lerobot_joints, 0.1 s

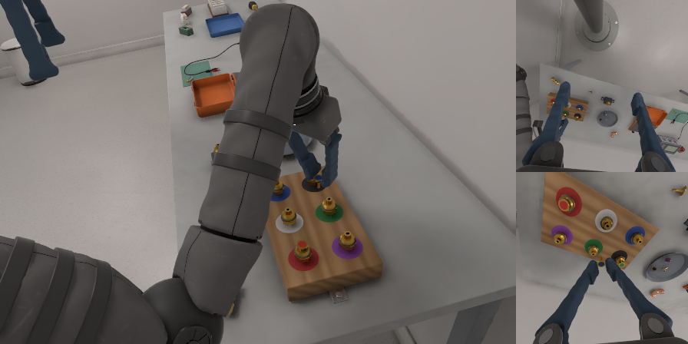R joints 34 24 -9 103 140 160 122, 578 -316 116, 26 1 -97, -6 100 0, 15. L joints 117 16 -85 113 -97 111 -142, 340 -20 351, 0 0 -100, 41 91 0, 124. Camera 210 -630 522, 47 62 -63, 72 -68 -13
{"right_j1.pos": 34.4, "right_j2.pos": 24.1, "right_j3.pos": -9.2, "right_j4.pos": 103.2, "right_j5.pos": 139.7, "right_j6.pos": 159.6, "right_j7.pos": 122.2, "right_grip.pos": 12, "left_j1.pos": 116.6, "left_j2.pos": 16.1, "left_j3.pos": -85.1, "left_j4.pos": 113.1, "left_j5.pos": -97.5, "left_j6.pos": 110.6, "left_j7.pos": -142.0, "left_grip.pos": 100}

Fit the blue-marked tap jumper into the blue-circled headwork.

{"right_j1.pos": 34.9, "right_j2.pos": 22.3, "right_j3.pos": -14.4, "right_j4.pos": 106.1, "right_j5.pos": 136.4, "right_j6.pos": 163.3, "right_j7.pos": 125.1, "right_grip.pos": 0, "left_j1.pos": 116.6, "left_j2.pos": 16.1, "left_j3.pos": -85.1, "left_j4.pos": 113.1, "left_j5.pos": -97.5, "left_j6.pos": 110.6, "left_j7.pos": -142.0, "left_grip.pos": 100}
